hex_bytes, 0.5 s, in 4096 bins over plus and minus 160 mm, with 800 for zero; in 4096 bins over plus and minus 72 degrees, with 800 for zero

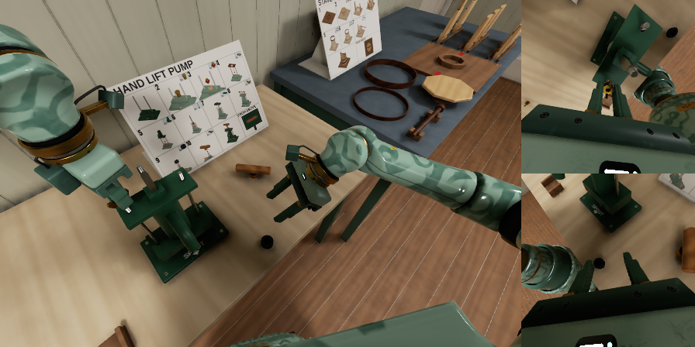R 37 470 271, -65 74 -17, -24 0 97, 54. L -234 325 203, 0 100 1, 86 0 -51, 17. Base. Head -12 52. Camera 584, 0 79 62, 100 0 0

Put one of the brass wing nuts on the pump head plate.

8008008008008008008287F97FC8D1800800800FFF800800800800800
